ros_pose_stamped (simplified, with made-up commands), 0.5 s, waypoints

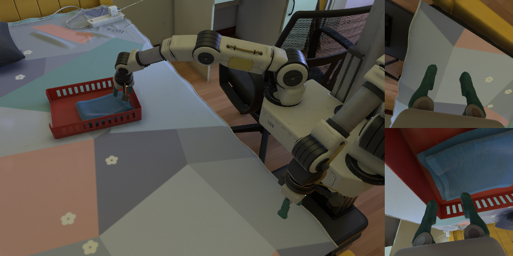R 491 -622 85, 1 -42 -91, 100 -4 3, 45. L 323 162 186, 0 0 -100, 98 21 0, 45. Camera 780 434 874, -37 -63 -68, -87 49 3
right_pose: {position: {x: 0.4909, y: -0.6219, z: 0.0847}, orientation: {x: 0.705, y: 0.676, z: -0.146, w: 0.160}}
right_gripper: {position: 0.0452}
left_pose: {position: {x: 0.3233, y: 0.1616, z: 0.1861}, orientation: {x: -0.627, y: -0.779, z: -0.002, w: 0.002}}
left_gripper: {position: 0.0447}

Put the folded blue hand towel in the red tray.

right_pose: {position: {x: 0.4793, y: -0.5811, z: 0.1897}, orientation: {x: 0.714, y: 0.675, z: -0.094, w: 0.161}}
left_pose: {position: {x: 0.3232, y: 0.1623, z: 0.1861}, orientation: {x: -0.627, y: -0.779, z: -0.001, w: 0.001}}
left_gripper: {position: 0.0441}
